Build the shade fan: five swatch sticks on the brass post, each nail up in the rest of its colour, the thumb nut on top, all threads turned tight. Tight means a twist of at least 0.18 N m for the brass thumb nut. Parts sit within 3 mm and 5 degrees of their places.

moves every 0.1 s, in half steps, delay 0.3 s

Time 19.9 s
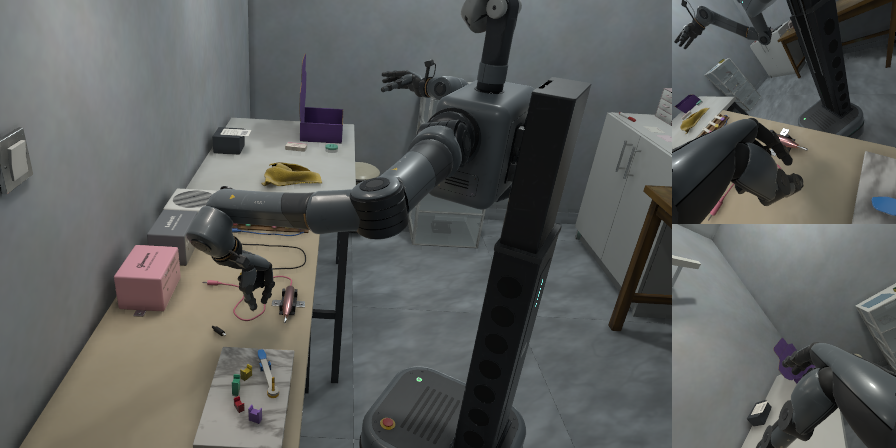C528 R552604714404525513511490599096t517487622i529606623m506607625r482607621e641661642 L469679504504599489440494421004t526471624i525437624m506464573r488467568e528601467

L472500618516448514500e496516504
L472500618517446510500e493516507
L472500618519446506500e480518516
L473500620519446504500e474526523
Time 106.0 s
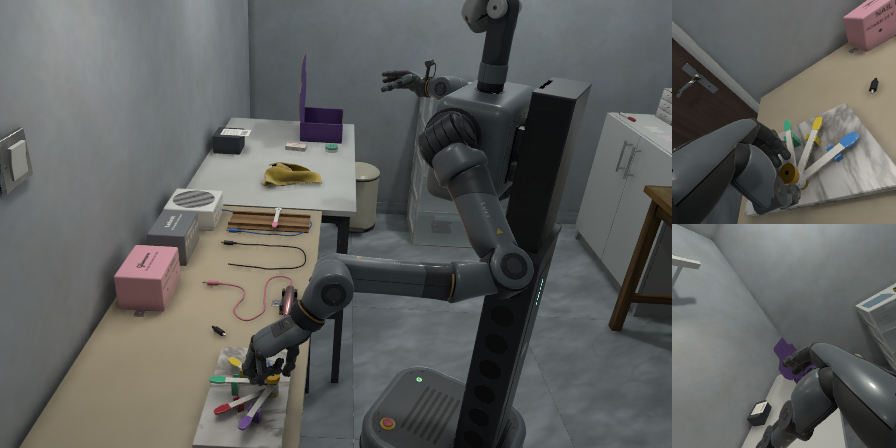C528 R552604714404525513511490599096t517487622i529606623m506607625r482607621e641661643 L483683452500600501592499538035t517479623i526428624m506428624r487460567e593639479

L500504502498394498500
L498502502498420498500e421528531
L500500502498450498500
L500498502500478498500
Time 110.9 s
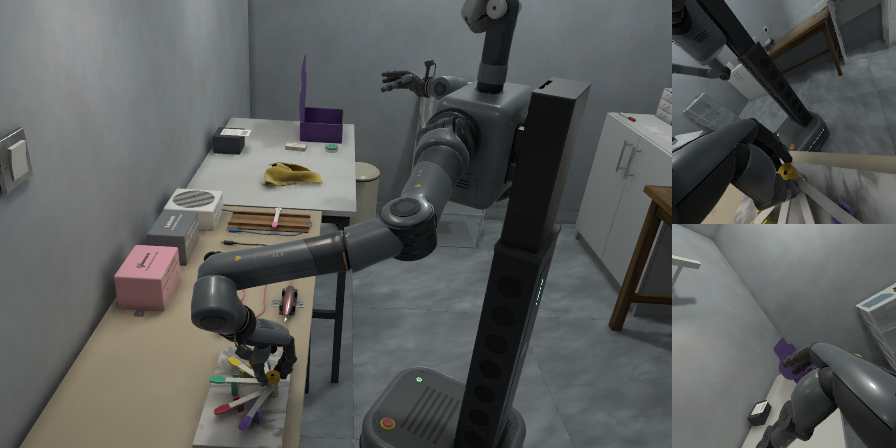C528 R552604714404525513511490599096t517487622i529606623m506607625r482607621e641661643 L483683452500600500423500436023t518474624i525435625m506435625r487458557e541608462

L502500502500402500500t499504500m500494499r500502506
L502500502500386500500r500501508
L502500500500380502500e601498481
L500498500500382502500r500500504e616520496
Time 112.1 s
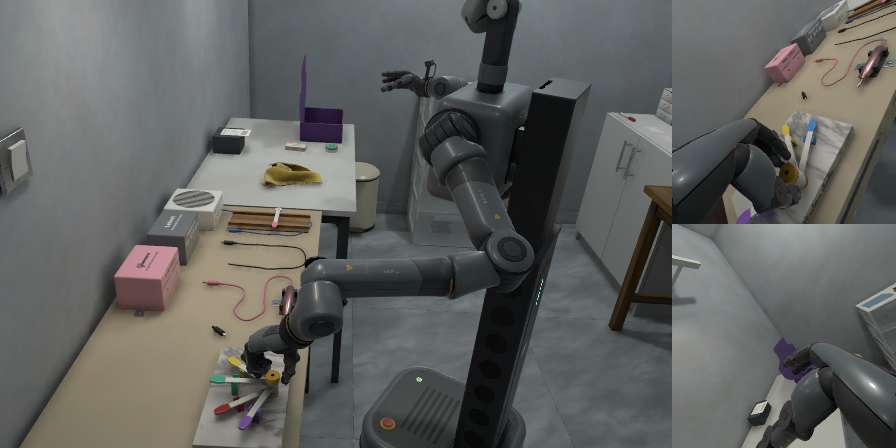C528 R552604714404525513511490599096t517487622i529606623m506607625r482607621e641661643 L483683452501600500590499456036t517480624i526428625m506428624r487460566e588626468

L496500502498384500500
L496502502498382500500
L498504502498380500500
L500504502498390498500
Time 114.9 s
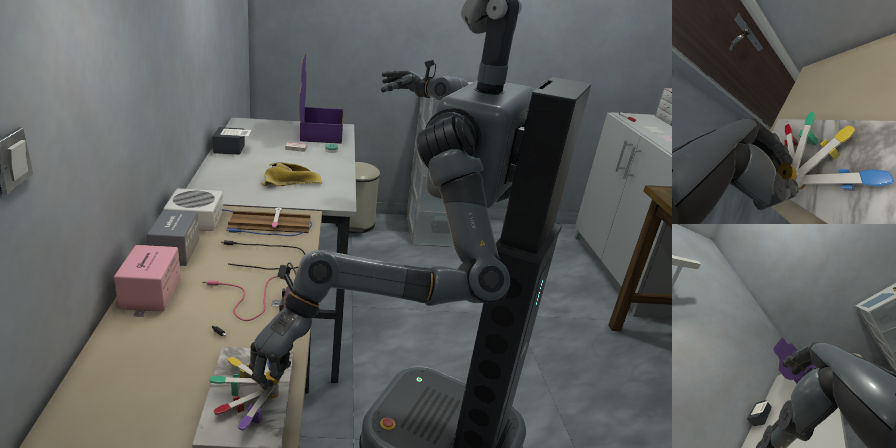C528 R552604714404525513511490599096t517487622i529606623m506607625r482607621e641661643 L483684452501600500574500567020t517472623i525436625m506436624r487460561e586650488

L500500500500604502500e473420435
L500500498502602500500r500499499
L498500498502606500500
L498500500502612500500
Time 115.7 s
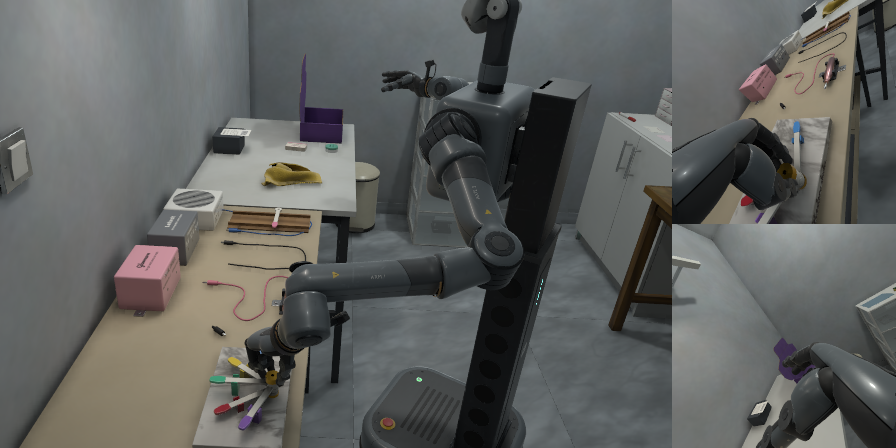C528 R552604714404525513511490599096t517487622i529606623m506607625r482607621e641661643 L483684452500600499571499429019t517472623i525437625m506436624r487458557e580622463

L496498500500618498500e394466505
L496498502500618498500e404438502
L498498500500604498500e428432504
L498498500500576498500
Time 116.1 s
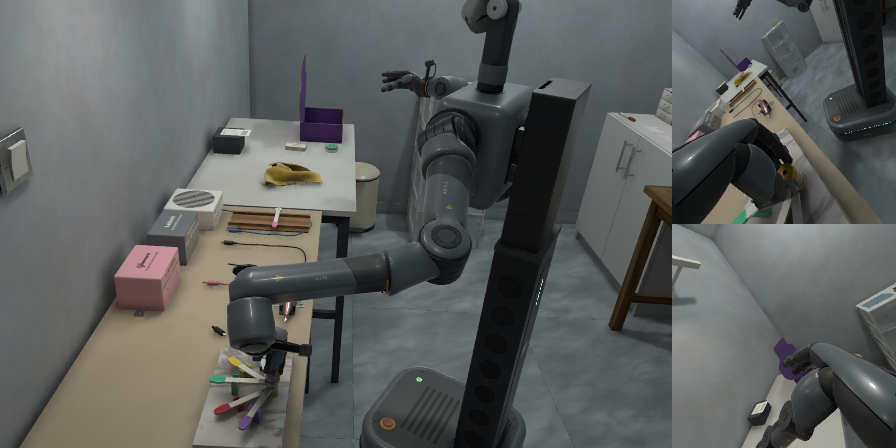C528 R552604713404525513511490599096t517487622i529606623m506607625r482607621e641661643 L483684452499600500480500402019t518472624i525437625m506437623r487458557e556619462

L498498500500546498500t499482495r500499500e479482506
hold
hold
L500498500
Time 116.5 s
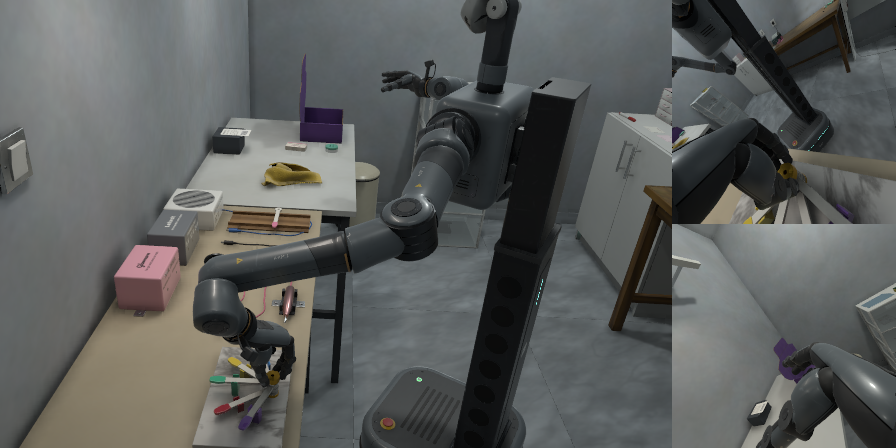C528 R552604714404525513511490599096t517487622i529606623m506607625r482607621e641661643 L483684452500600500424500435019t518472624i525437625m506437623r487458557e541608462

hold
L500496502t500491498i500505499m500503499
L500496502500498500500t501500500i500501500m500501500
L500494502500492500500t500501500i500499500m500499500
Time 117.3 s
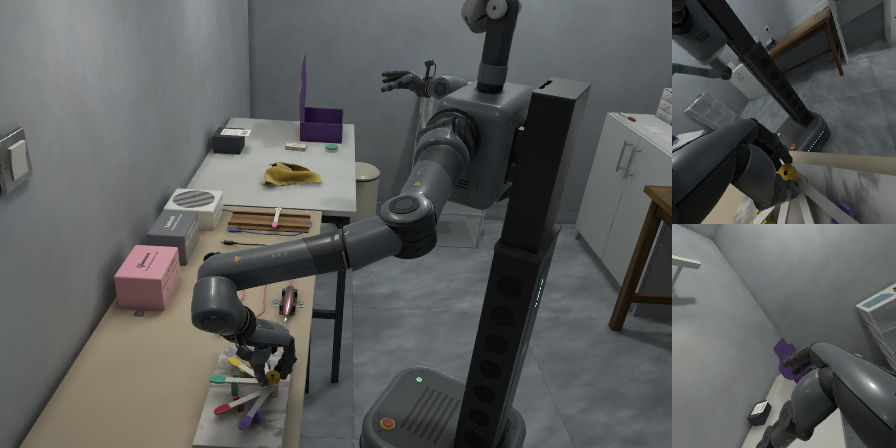C528 R552604713404525513511490599096t517487622i529606623m506607625r482607621e641661643 L483683452500600500424500435023t517475624i525435625m506435624r486457557e540607462

L500502500500404500500i501493499r500501505e557502484
L502502500500388500500t500502500i500496500r500501505
L502498500500382502500i500499500m500498500r500501505
L500498502500382502500r500501505e618528495
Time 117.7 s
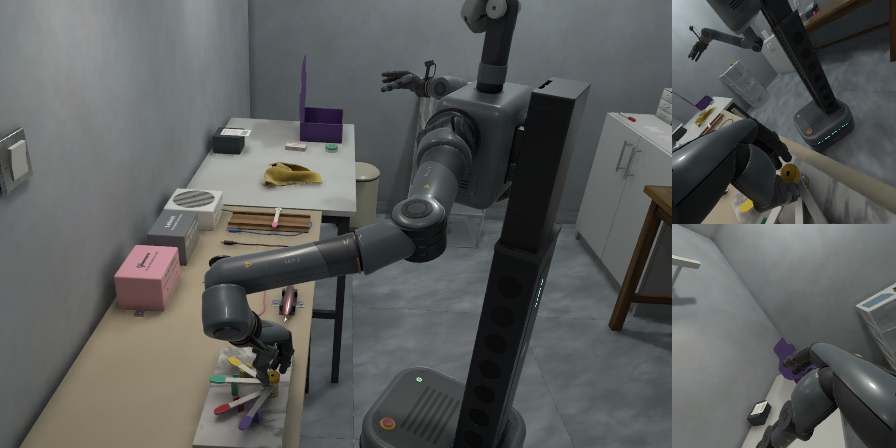C528 R552604714404525513511490599096t517487622i529606623m506607625r482607621e641661643 L483683452500600499457500410032t517478623i526430625m506431624r487458559e545608461

L500498502500382502500m500499501r500501504e627572521
L500500500500380502500e623594543
R498500500 L498500500500380502500e607596561
R500500500 L496498502500384502500e585578563
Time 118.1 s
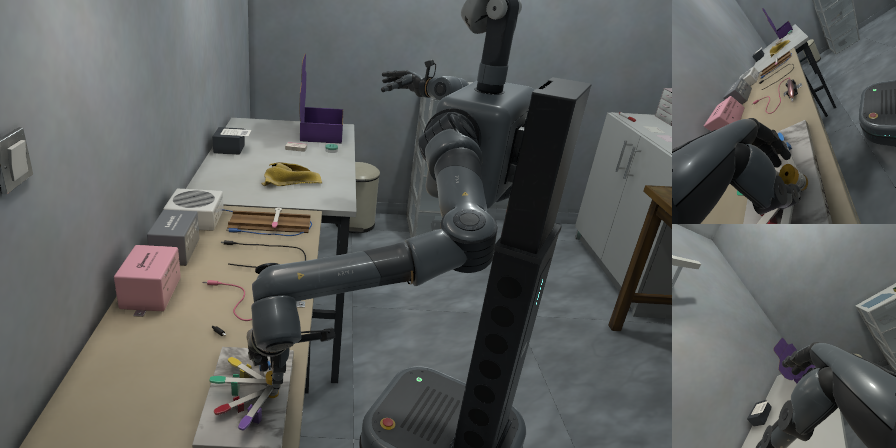C528 R552604713404525513511490599096t517487622i529606623m506607625r482607621e641661643 L483683452501600499541499409035t517479624i526427625m506428624r487459565e565610458

L496498502498388502500e565560559
L496500504498392502500
L496500504498390502500e514578573
L496500502498388500500
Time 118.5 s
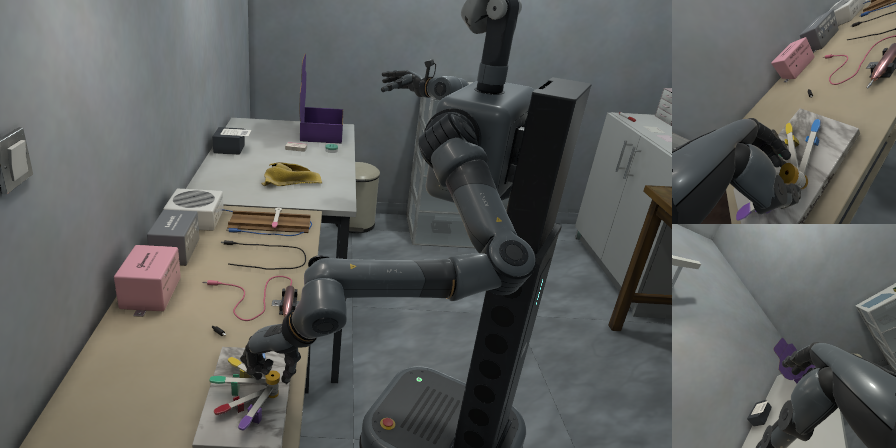C528 R552604713404525513511490599096t517487622i529606623m506607625r482607621e641661643 L483683452501600501593499464036t517479624i526427625m506427625r487460566e588628469

L496500502498384500500
L496502502498382500500
L496504502498382500500
R498500500 L500504500498390498500
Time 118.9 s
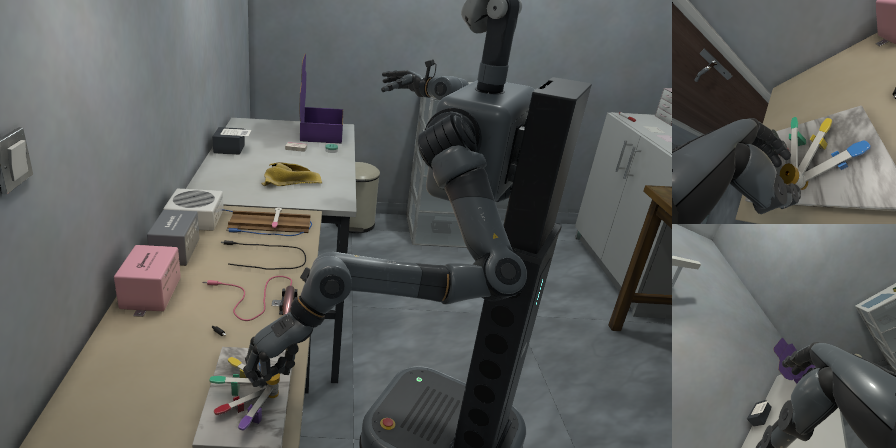C528 R552604713404525513511490599096t517487622i529606623m506607625r482607621e641661643 L483683452500600501590499544036t517479624i526427625m506427625r487460566e592643483

L500502502498414498500e417530533
L498500504498444498500
L498498502498474498500
L500498502500492498500
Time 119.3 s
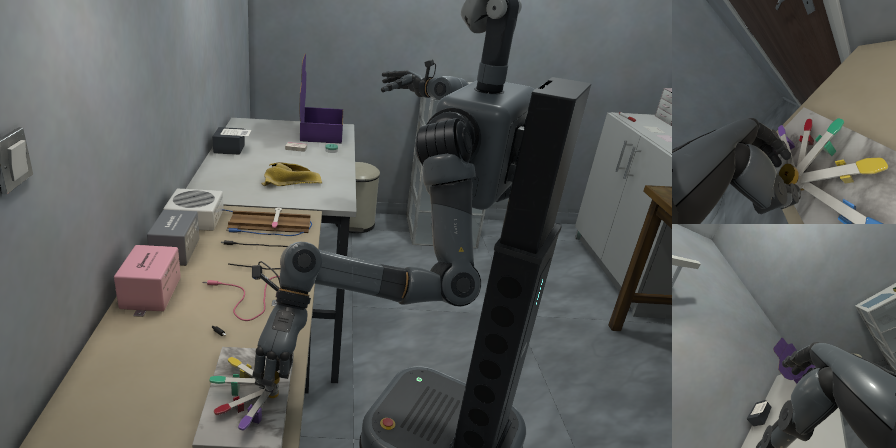C528 R552604714404525513511490599096t517487622i529606623m506607625r482607621e641661643 L483684452499600501518499598035t517479624i526427625m506427625r487460566e575658498

hold
hold
L498502500t500496500i500503500m500505500
L500504500500502500500t500494500i500504500m500506500
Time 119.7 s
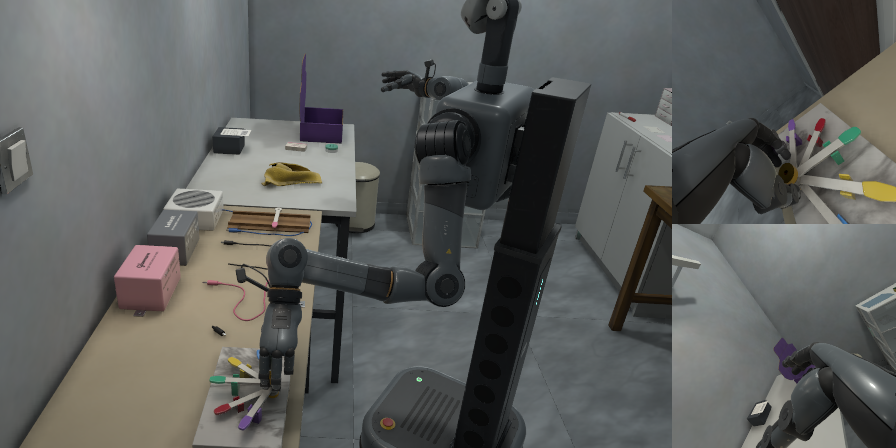C528 R552604714404525513511490599096t517487622i529606623m506607625r482607621e641661643 L483683452499600500499500600035t517479624i526427625m506427625r487460566e567660500

L500502500i500504500m500506500
L500500500500502500500t500495500i500504500m500506500
L500500500500504500500t499496500i500504500m500506500
L500500500500504500500t500501500i500504500m500501499
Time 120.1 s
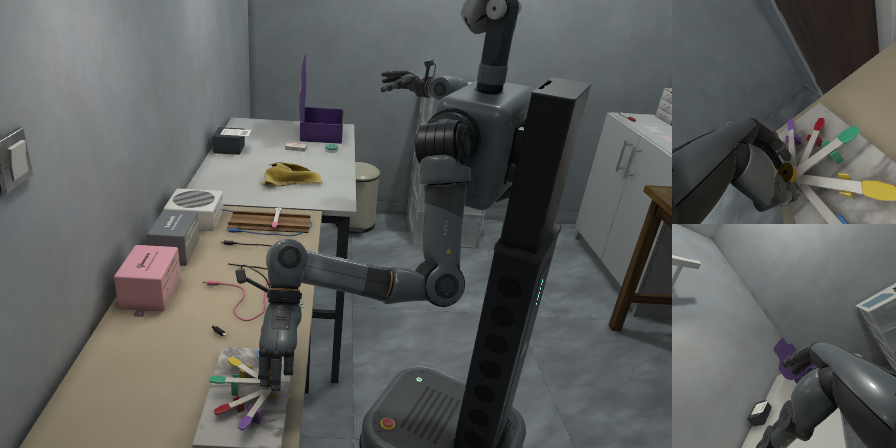C528 R552604714404525513511490599096t517487622i529606623m506607625r482607621e641661643 L483684452500600500500500600028t517475624i526430625m506432625r487460566e567660500

L500500500500506500500i500505500m500500499
R502500500 L498500500500508500500i500505500
L498500502500516500500t500491498i500502499m500505499
L500500502500526500500t501486497i500504498m500508498r500500497
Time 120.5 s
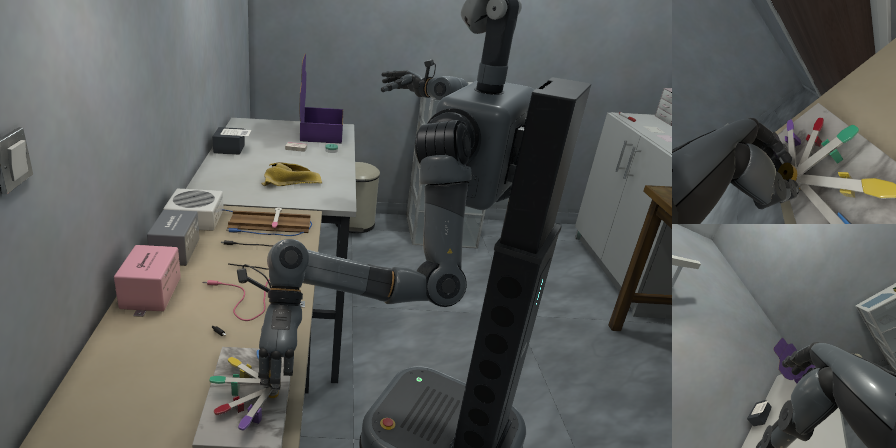C528 R552604714404525513511490599096t517487622i529606623m506607625r482607621e641661643 L483684452500600500503500600023t517474624i525434625m506435625r487460566e568660500

L500500502500540500500
L500500500500556500500t501487496i500506498m500508497r500500497
L500500500500582500500t501487497r500500497e574462460
L500498500500604500500r500500497
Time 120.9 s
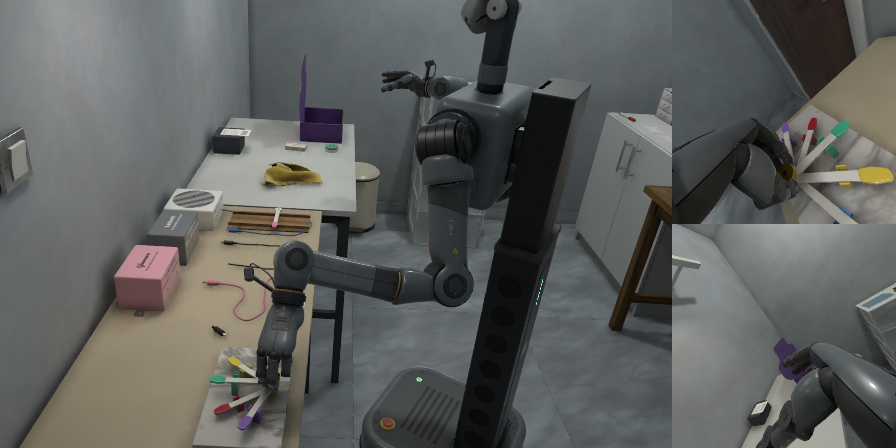C528 R552604713404525513511490599096t517487622i529606623m506607625r482607621e641661643 L482684452500600500514500599021t517472624i525435624m506435625r487460566e571659499

L500498500500614500500t501486497m500508497
L500498500500618502500t501484496i500506499m500509497r500500497
L500498500502616502500t501482494i499507498m500510496
L500500500502612500500t501481494r500499497e501402415
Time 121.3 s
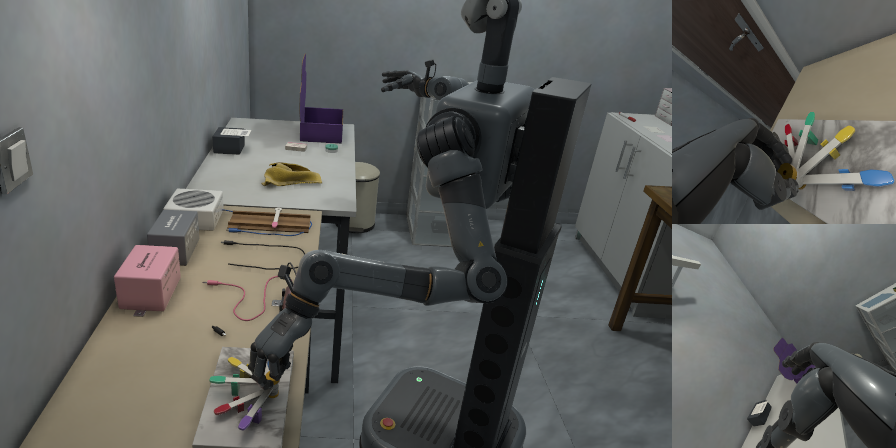C528 R552604713404525513511490599096t517487622i529606623m506607625r482607621e641661643 L483684452501600500574499567020t517472624i525436624m506436625r487460561e585651491

L500500500502608500500i499508498
L498500500502608500500e448448447
L498500498502610500500r500499499
L498498500502614500500
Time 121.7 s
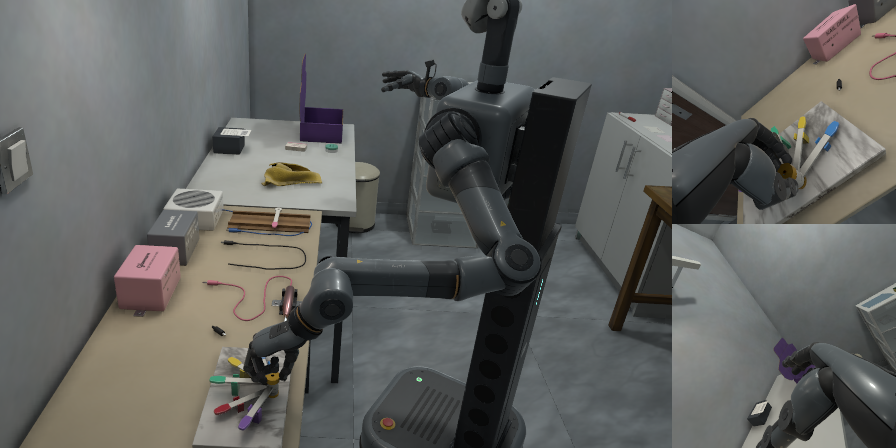C528 R552604713404525513511490599096t517487622i529606623m506607625r482607621e641661643 L483684452501600499599499489019t517472623i525436624m506436625r487459558e593632473

L498498500502618500500
L498500500502618500500
L498500500500618500500
L498498500500618498500
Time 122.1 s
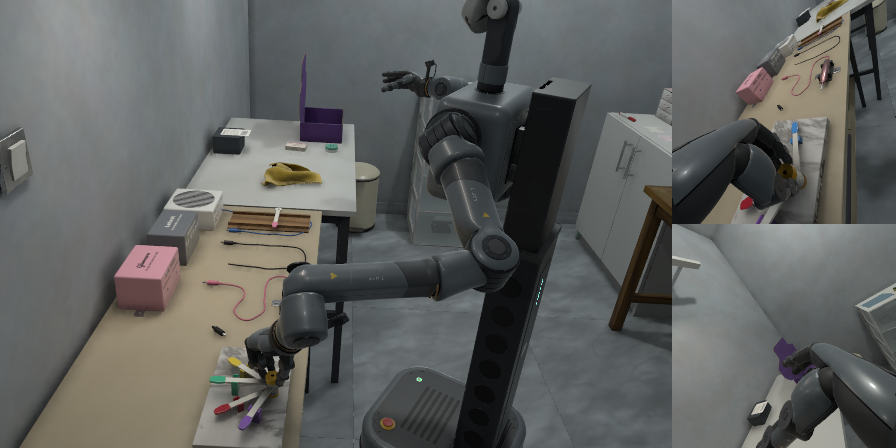C528 R552604713404525513511490599096t517487622i529606623m506607625r482607621e641661643 L483684452500600499559499419019t517472623i525436624m506436624r487458557e578624464

L496498502500618498500e398454501
L496498502500618498500e407424498
L498498500498598498500e432436501
L500498500498570498500
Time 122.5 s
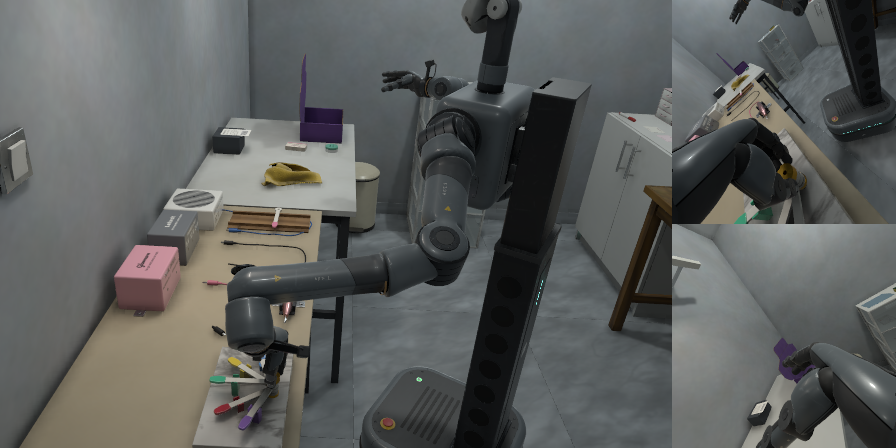C528 R552604713404525513511490599096t517487622i529606623m506607625r482607621e641661643 L483684452499600500476500403019t517472624i525436624m506437624r487458557e555620462

R500500502 L498498500500540498500
L498498500500516498500
R498500500 L500498500
hold
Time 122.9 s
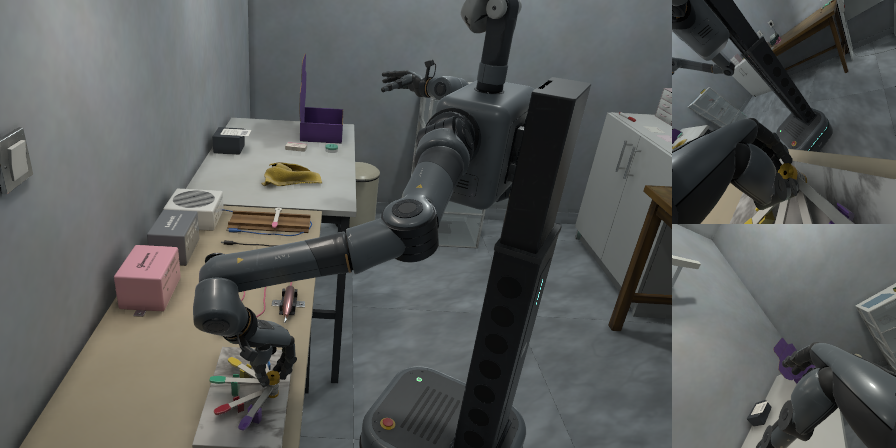C528 R552604714404525513511490599096t517487622i529606623m506607625r482607621e641661643 L483684452500600500423500436019t518472624i525436624m506437624r487458557e541608462

Lt500486496i500505498m500507497r500499499
L500496502500498500500t500493499i500502500m500503499r500499500e498490498
L500494502500496500500t500501500i500499500m500501500r500501500e496482496
L500494502500490500500t500501500m500499500r500501501e498480496
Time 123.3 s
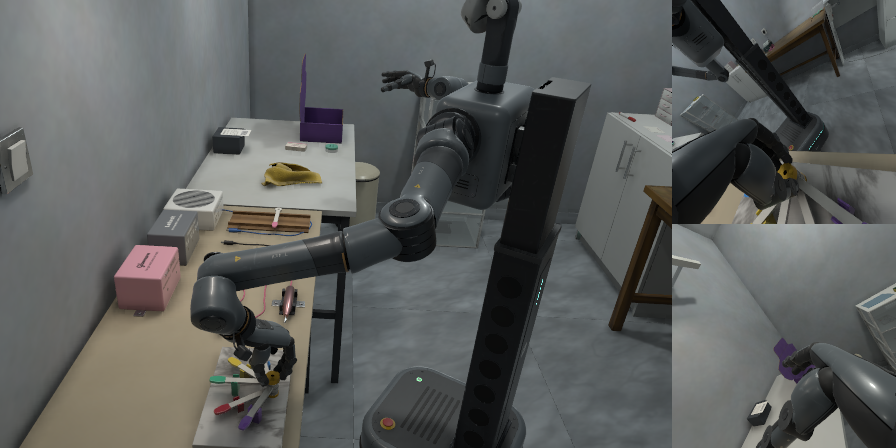C528 R552604714404525513511490599096t517487622i529606623m506607625r482607621e641661643 L483684452500600500421500439019t518472624i525436624m506437624r487458557e540608463

L500492502500482500500t500501500i500498500m500499500e500484496
L500494500500468500500t500501500i500498500m500498500
R502500500 L502498500500450500500t500503500i500496500m500496500
L502500500500426500500t500505500i501494500m500493500r500501504
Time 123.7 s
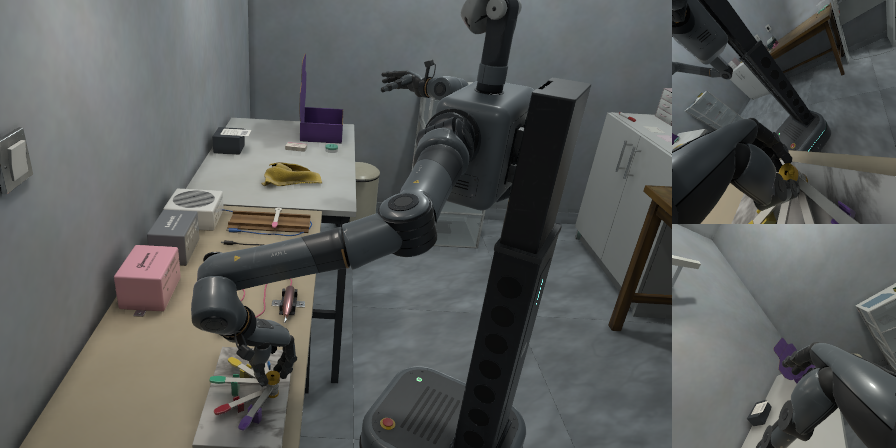C528 R552604713404525513511490599096t517487622i529606623m506607625r482607621e641661643 L483683452500600500424500434023t518475624i525435625m506436625r487458557e540606462

L502502500500400500500t499505500m500494500r500502506
L500500500500386500500t499502500r500502506
L500498500500382500500r500501505
L500498502500380502500r500500504e627538498
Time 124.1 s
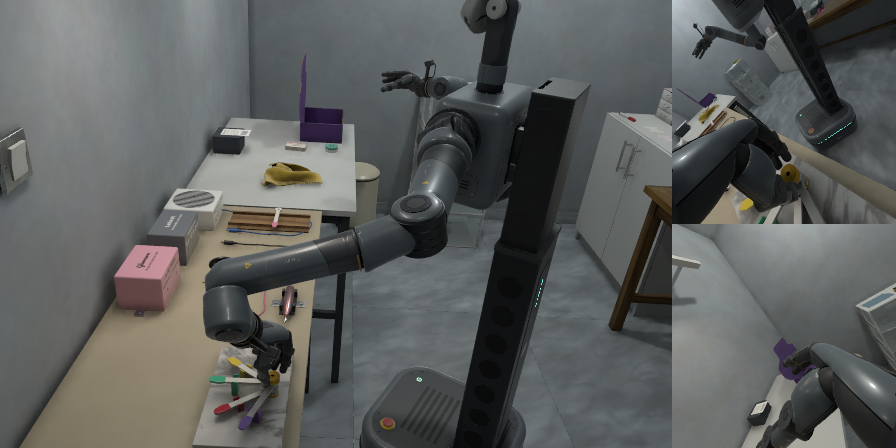C528 R552604714404525513511490599096t517487622i529606623m506607625r482607621e641661643 L483683452500600500461500408032t518478624i526430625m506430625r487459559e545605460

L500500502500380502500e635582524
L500500500500382502500e624606549
L498498500498382502500e604606567
L496498502498384502500e583580565
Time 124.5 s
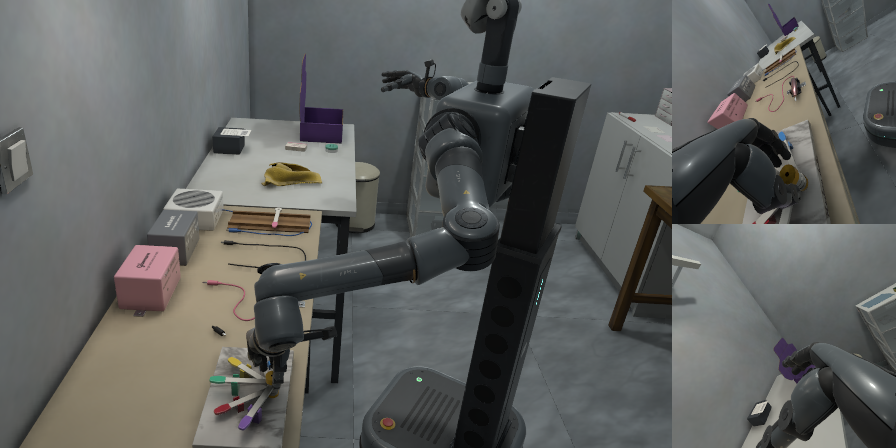C528 R552604713404525513511490599096t517487622i529606623m506607625r482607621e641661643 L483683452501600500536499407035t517479624i526428625m506428625r487460565e566609458

R500500502 L494498503498388502500
L496500502498390502500e535564563
L496500504498390502500
L496500504498386502500
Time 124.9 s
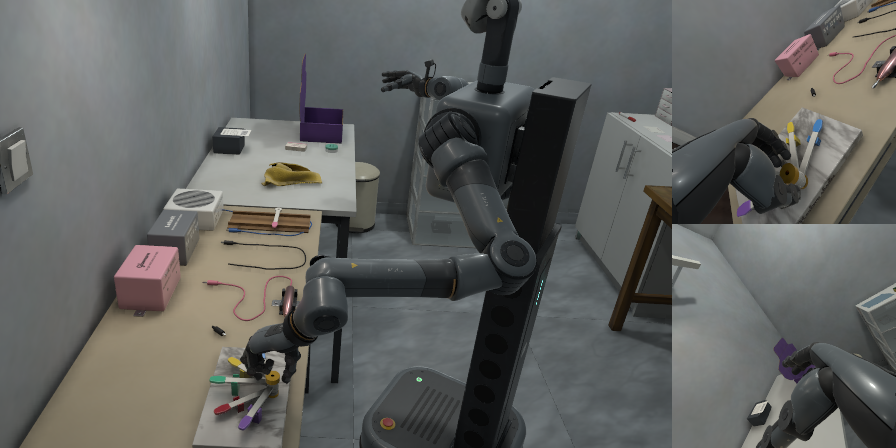C528 R552604713404525513511490599096t517487622i529606623m506607625r482607621e641661643 L483683452501600500595499468035t517479624i526428625m506428625r487460566e589628469

L496500502498384500500
L496502502498382500500
L498504502498382498500
R498500498 L500504502498394498500
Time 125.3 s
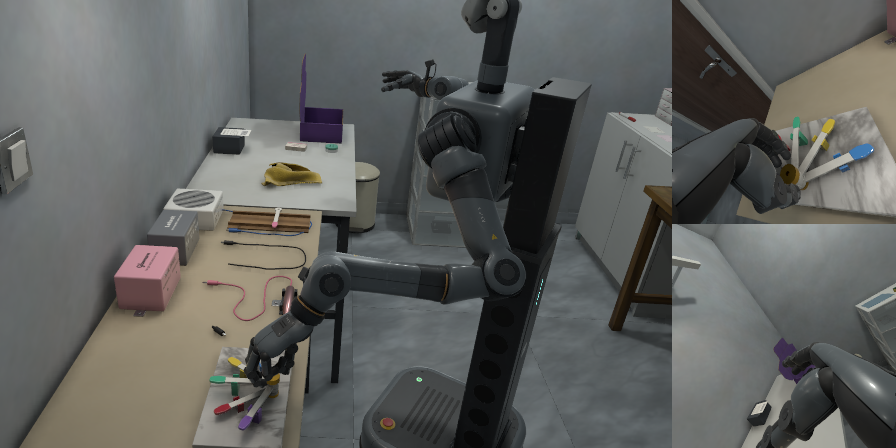C528 R552604714404525513511490599096t517487622i529606623m506607625r482607621e641661643 L483683452500600501588500548035t517479624i526428625m506428625r487460566e591644484

L498502502498420498500e421526533
L498500502500450498500
L500498502500478498500
hold
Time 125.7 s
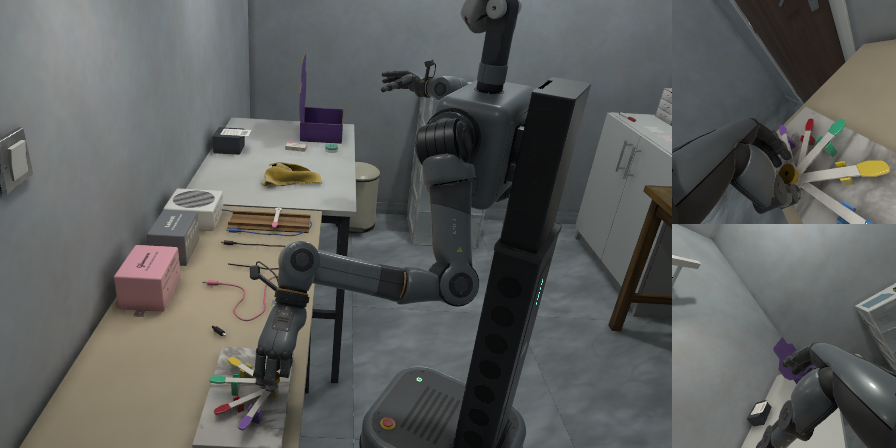C528 R552604714404525513511490599096t517487622i529606623m506607625r482607621e641661643 L483684452499600500515500599035t517479624i526428625m506428625r487460566e574658498

hold
hold
L498504500t500494500i500505500m500506500
L500506500
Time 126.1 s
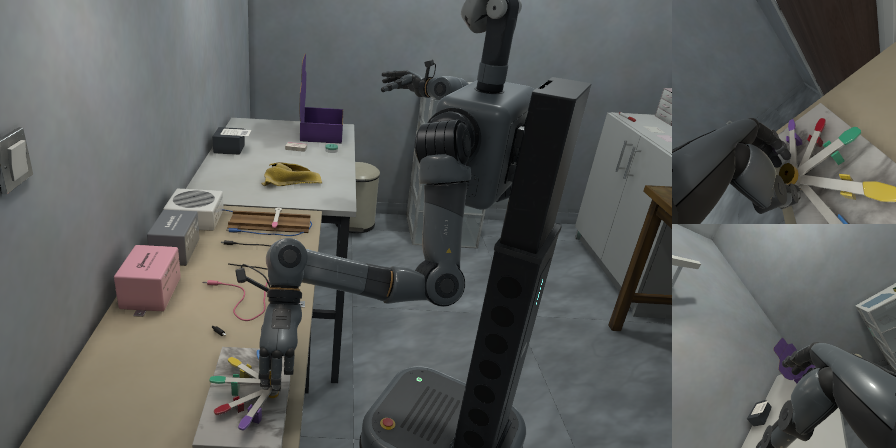C528 R552604713404525513511490599096t517487622i529606623m506607625r482607621e641661643 L483683452500600500500500600035t517479624i526428625m506428625r487460566e567659500

L500504500500502500500t500494500i500505500m500506500
Lt500495500i500505500m500506500
L500500500500504500500t500500499i500505500m500506500
L500500500500504500500i499505500m500501500
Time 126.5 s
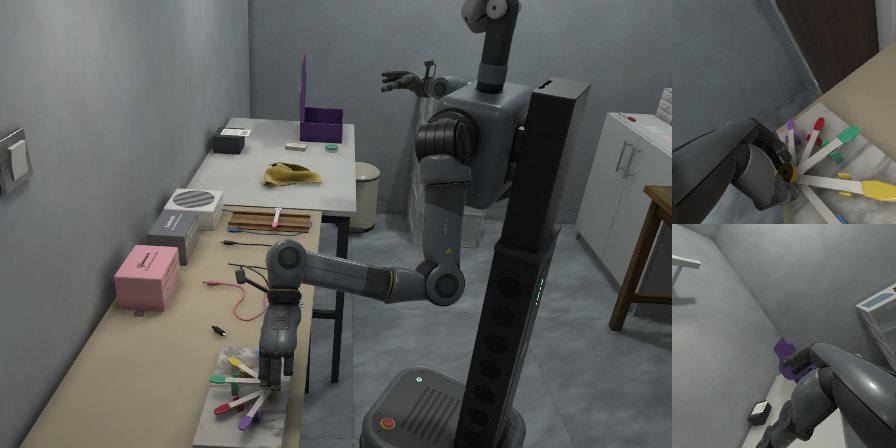C528 R552604713404525513511490599096t517487622i529606623m506607625r482607621e641661643 L483684452500600500500500600026t517475624i525432625m506433625r487460566e567659500

L500500502500504500500t500494498i500502499m500503498
L498500502500508500500t501485497i500504498m500505497r500500498
R502500502 L500500502500516500500t501481496i500506498m500508497r500500497
L500498502500526500500t501485497
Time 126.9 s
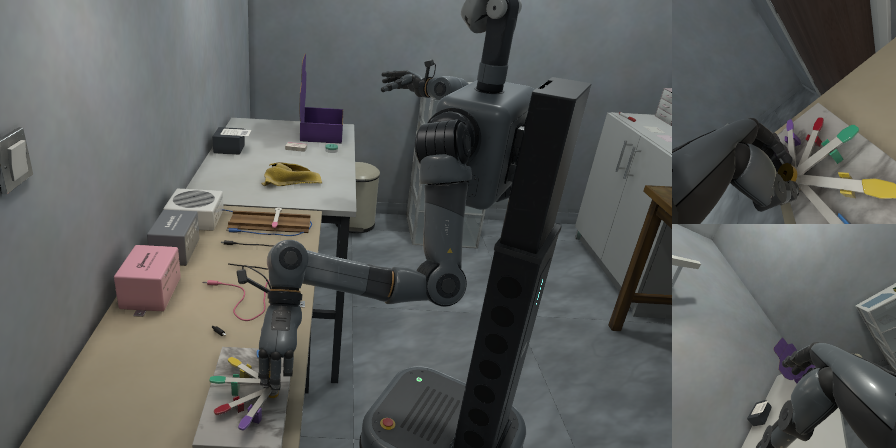C528 R552604713404525513511490599096t517487622i529606623m506607625r482607621e641661643 L483684452500600500502500600023t517475624i525435625m506436626r487460566e568659500

L500498500500540500500r500500497
L500500500500556500500r500500497e555480472
L498500500500582500500
L498498500500604500500t501485496m500508497r500500497
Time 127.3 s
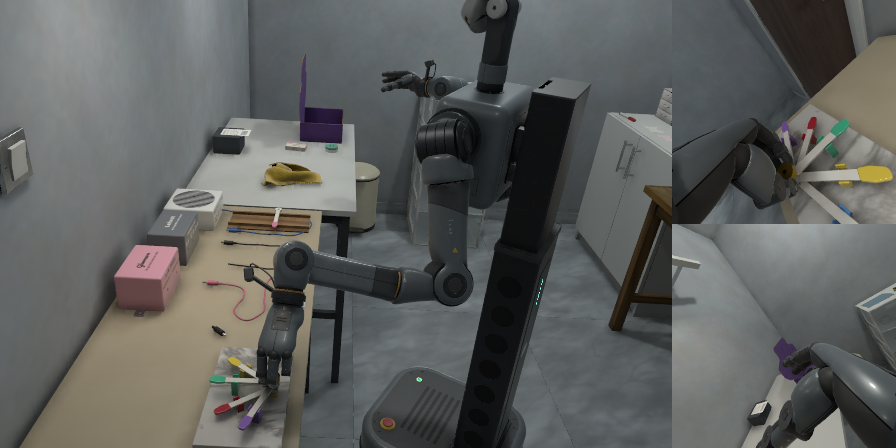C528 R552604714404525513511490599096t517487622i529606623m506607625r482607621e641661643 L482684452500600500518500598020t517471624i525435625m506435625r487460564e571659499

L500498500500614502500i499507498m500509496
L498500500502616502500t502482495r500499497
L498500500502614500500t502481494i499508497m500510496
L498498500500610502500r500499498
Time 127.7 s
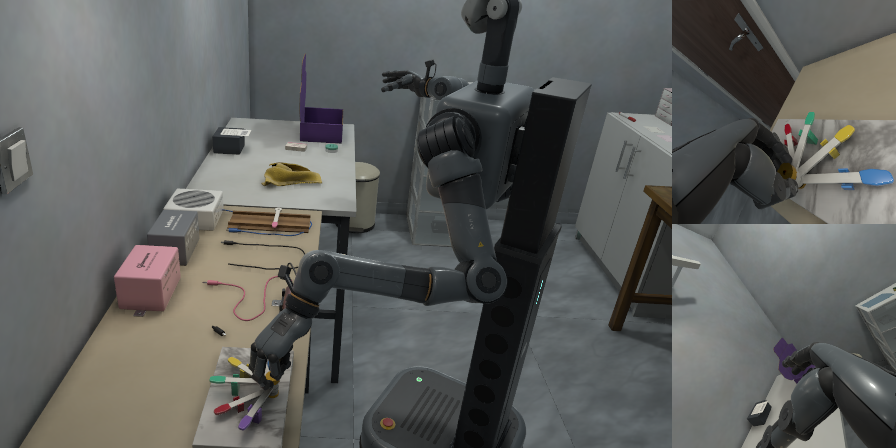C528 R552604714404525513511490599096t517487622i529606623m506607625r482607621e641661643 L483684452501600500574500567020t517472624i525436625m506436625r487460560e585652491

L500500500502606502500r500499499e476418430
L498500500502606500500t501481494r500499499
L498498500500610500500
L498498500502614500500
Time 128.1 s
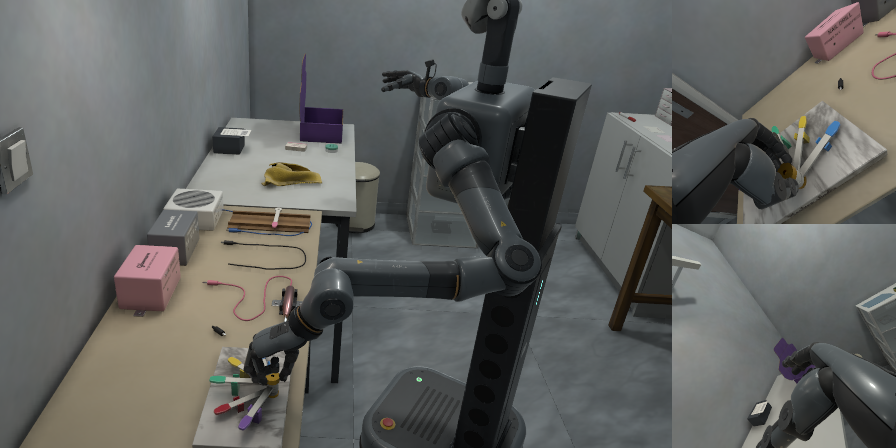C528 R552604713404525513511490599096t517487622i529606623m506607625r482607621e641661643 L483684452501600499600499490019t518472624i525436624m506436625r487459558e593632473

L498500502502618500500
L498498502502620500500
L498498502500618498500
L498498502500618498500t498481494m500508497r500499499
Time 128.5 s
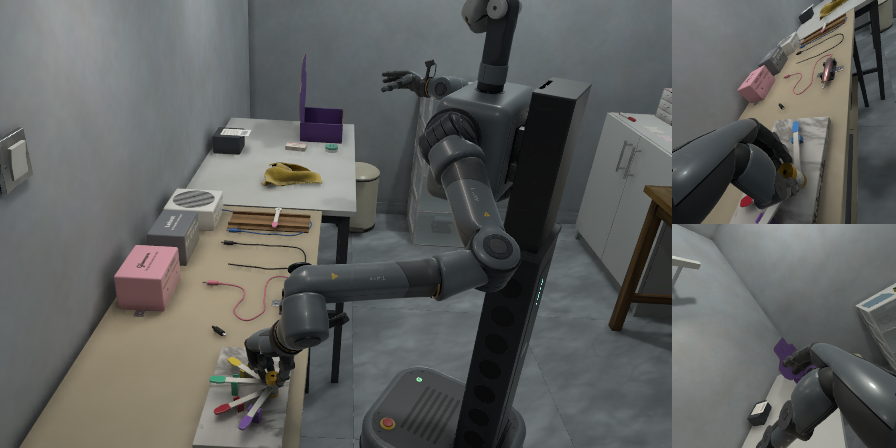C528 R552604713404525513511490599096t517487622i529606623m506607625r482607621e641661643 L483684452500600499561500421019t518472624i525436624m506437625r487458557e579623464

L500498502500620498500e398460503
R498500502 L500498502500620498500e407430500
L502498500500600496500e428432502
R500502502 L504496500500572496500
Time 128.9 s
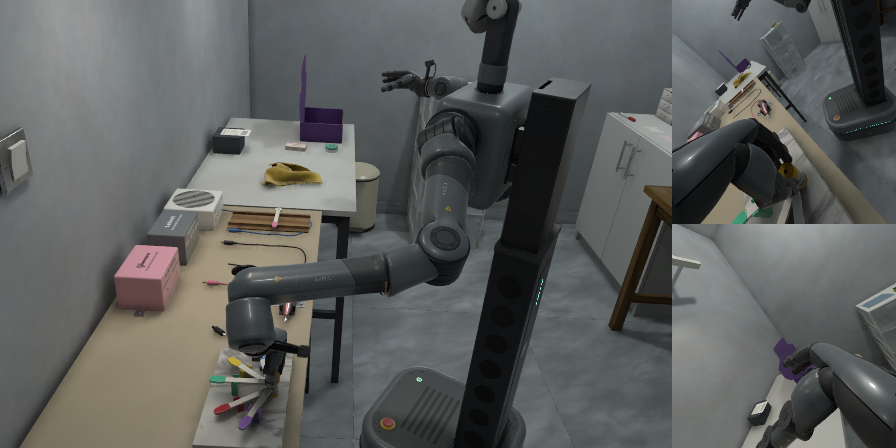C528 R552604713404525513511490599096t517487622i529606623m506607625r482607621e641661643 L483684452499600500478500402019t519472624i525435624m506438624r486457556e556620462

L504496500500544498500
Lt496481494m500506497
hold
hold
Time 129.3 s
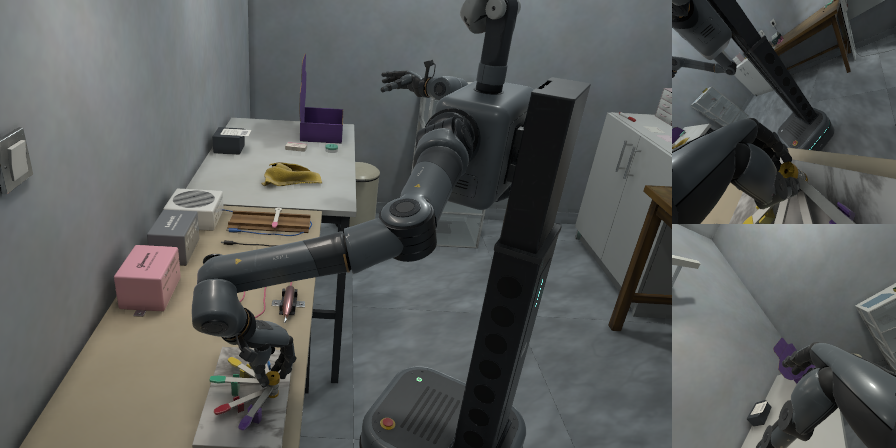C528 R551604714404525513511490599096t517487622i529606623m506607625r482607621e641661643 L482684452500600501424500435019t520472624i525435624m506438624r486457556e541608462

Lt496483495m500505498
L504494500498500500500t497492498i500504499m500503499
L504492500498496500500t500501500i500499500m500499500
L504490500500488498500
L504490498500480498500t500501500i500498500m500498500
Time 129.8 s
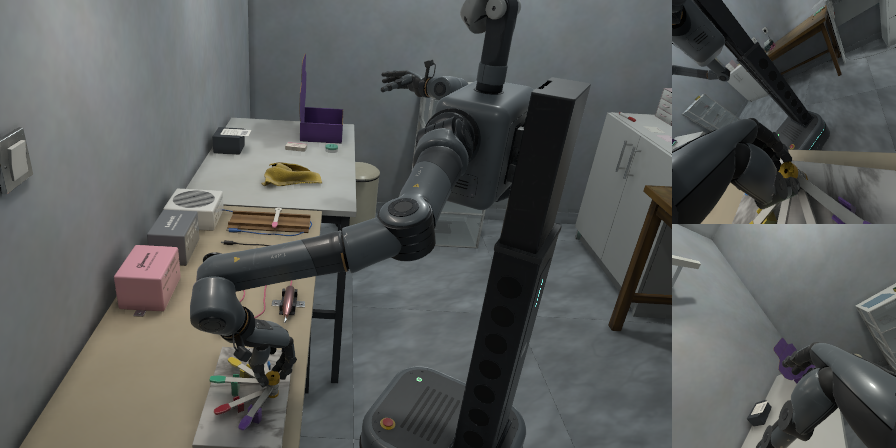C528 R552604714404525513511490599096t517487622i529606623m506607625r482607621e641661643 L482684452500600501421500438019t520472624i525435624m506438624r486457556e540608463

L502494500498468500500t500501500i500498500m500498500
L500500500498454500500t500503499i500496500m500497499
L500500500500432500500t499506499i501495500m500492499r500502504e535502490
L498500502502412500500t498504500m500493500r500501505
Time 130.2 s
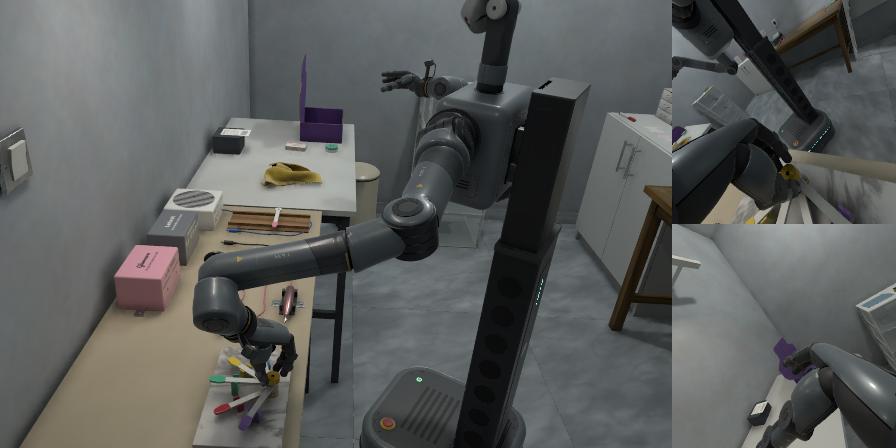C528 R552604714404525513511490599096t517487622i529606623m506607625r482607621e641661643 L483683452500600500429500429024t519474624i525433624m506436625r486457556e541608462

R502500500 L500502502500402500500r500501505
L502502500500406500500r500501506e579500485
L500500500500424502500r500501505
L498500500500450502500r500501505
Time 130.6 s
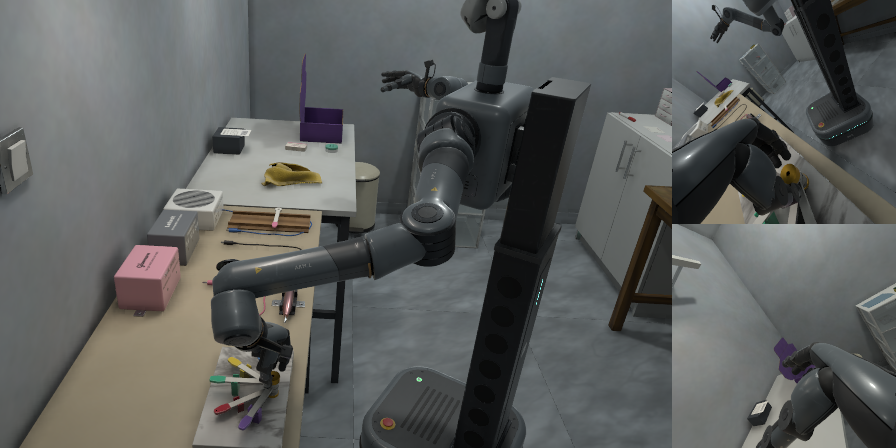C528 R552604713404525513511490599096t517487622i529606623m506607625r482607621e641661643 L483683452500600500476500403035t518479623i526428624m506429624r487458560e549609460

L498500500500474502500t499500500
hold
hold
hold
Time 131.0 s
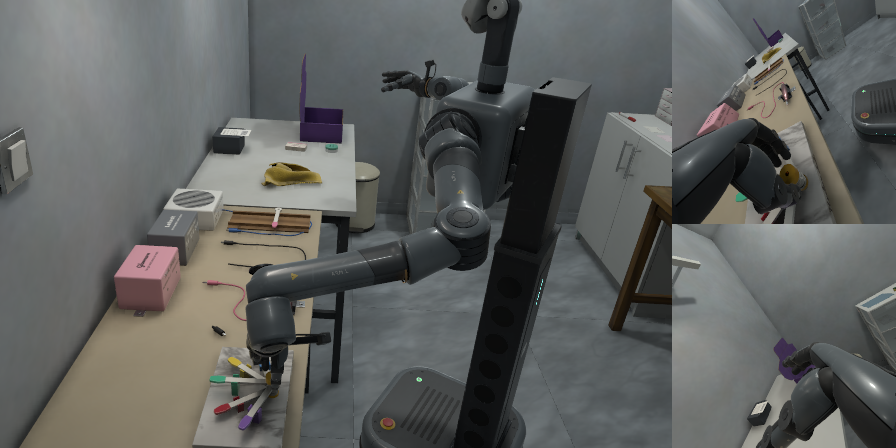C528 R552604714404525513511490599096t517487622i529606623m506607625r482607621e641661643 L483683452500600500525500403035t517479624i526428624m506428624r487460566e562609458

L502500500
hold
L504500498
hold
hold
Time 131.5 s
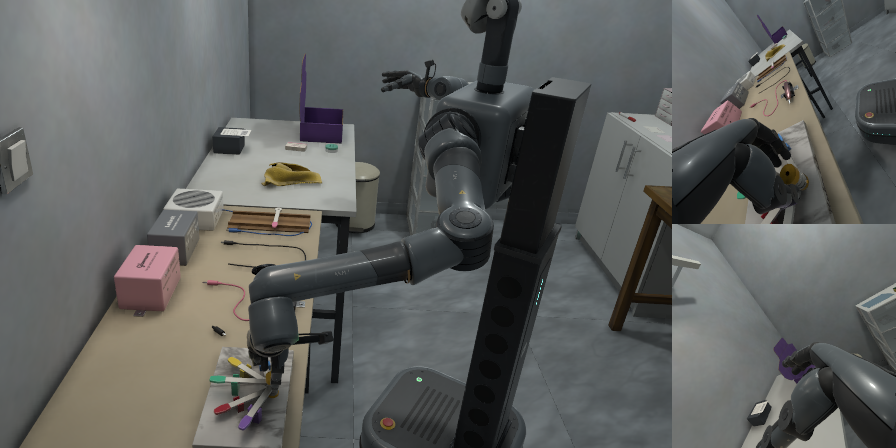C528 R552604714404525513511490599096t517487622i529606623m506607625r482607621e641661643 L483683452500600500526500404035t517479624i526428624m506428624r487460567e564609458

hold
L500504500t500494500i500504500m500505500
L500506500
Lt500494500m500505500
Lt500495500i500504500m500505500
